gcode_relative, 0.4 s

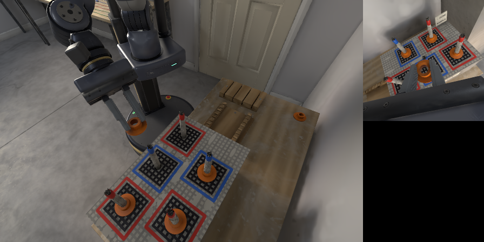R 590 -218 323, 73 11 -67, 14 -99 -1, 26. Base. Camera 850 -227 609, -56 27 -79, 50 86 -6

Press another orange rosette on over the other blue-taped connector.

G91 G1 X40.9 Y6.6 Z-14.9 A0.0 B0.0 C0.0 S0.0
